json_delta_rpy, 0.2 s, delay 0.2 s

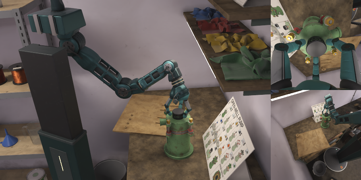R 210 -497 247, 3 8 -100, 36 93 8, 67, tips 0 -41 151, 36 21 152, -36 21 152. Base. Camera -928 -946 1041, 75 46 -47, 48 -87 -8

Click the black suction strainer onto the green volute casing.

{"arm": {"position": {"x": -0.1, "y": -0.1, "z": 18.9}, "grip": 0.51}}
